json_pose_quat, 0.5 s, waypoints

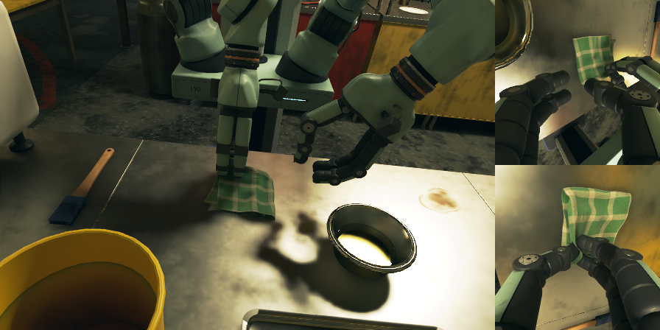R 654 -26 842, 32 -1 -95, 95 2 32, 0, tips 0 -8 178, 15 8 179, -15 8 179. L 688 116 893, -6 -53 -85, -10 -84 53, 20, tips 0 22 177, 15 -21 178, -15 -21 178. Camera 1142 -2 1210, -80 1 -60, -5 99 9
{"right": {"position": [0.654, -0.026, 0.842], "rotation": [0.119, 0.691, 0.704, 0.108], "gripper": 0.000, "thumb": [0.000, -0.008, 0.178], "index": [0.015, 0.008, 0.179], "middle": [-0.015, 0.008, 0.179]}, "left": {"position": [0.688, 0.116, 0.893], "rotation": [0.275, 0.960, -0.055, -0.015], "gripper": 0.020, "thumb": [0.000, 0.022, 0.177], "index": [0.015, -0.021, 0.178], "middle": [-0.015, -0.021, 0.178]}}

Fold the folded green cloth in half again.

{"right": {"position": [0.644, -0.023, 0.836], "rotation": [0.220, 0.699, 0.650, 0.202], "thumb": [0.000, 0.005, 0.172], "index": [0.015, -0.003, 0.174], "middle": [-0.015, -0.003, 0.175]}, "left": {"rotation": [0.274, 0.960, -0.055, -0.014], "gripper": 0.019, "thumb": [0.000, 0.022, 0.176], "middle": [-0.015, -0.020, 0.178]}}
